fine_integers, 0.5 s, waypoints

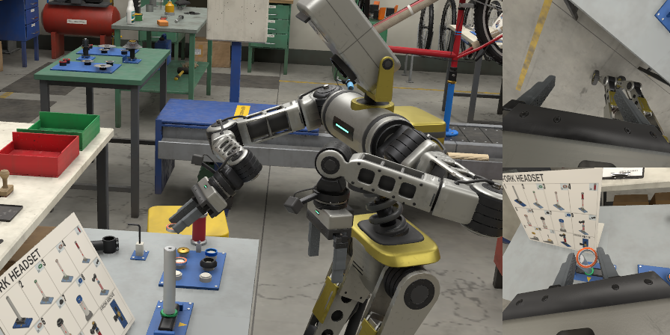R 512 4 975, 76 -2 -64, -3 -100 0, 39. L 300 380 1032, 0 0 -100, 0 -100 0, 110. Base. Camera 856 1611 1662, -29 -90 -31, -96 29 5
51227,377,97519,28389,-452,13192,3933,30016,38020,103168,-31407,-7,-6,11000,0,0,0

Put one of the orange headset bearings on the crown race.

52736,2793,94897,28405,-98,13314,2932,30007,38016,103165,-31416,-6,-5,11000,0,-5,-5
